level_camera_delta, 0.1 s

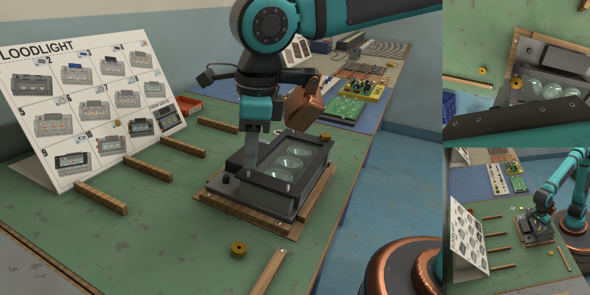R 61 270 477, 0 100 0, 7 0 100, 23. Camera 388, 2 47 88, 100 -4 0

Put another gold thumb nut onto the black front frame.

R500521500500500500477
